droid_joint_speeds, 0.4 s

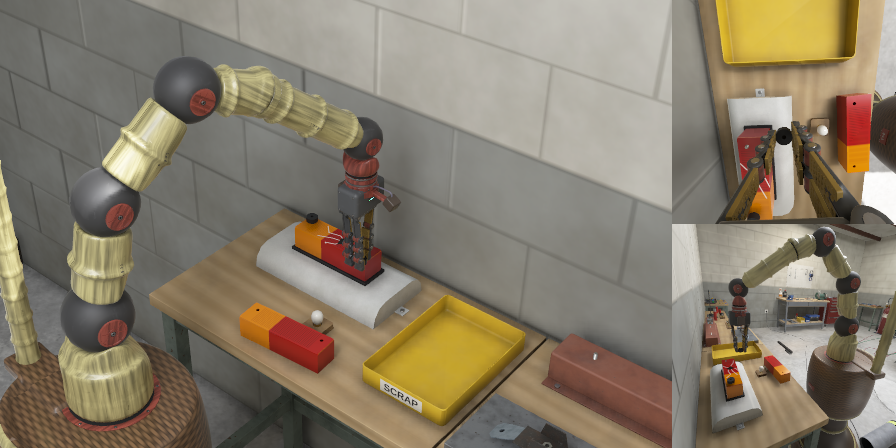R joints 8 11 25 90 0 53 -105, 597 -78 156, 0 0 -100, -99 -12 0, 24. Torso joints 141. Camera -635 -1319 1460, 56 60 -57, 73 -68 0

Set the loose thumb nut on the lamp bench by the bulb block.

[0.16, -0.08, 0.21, 0.27, -0.01, -0.39, 1.64, 1.00, 0.000]
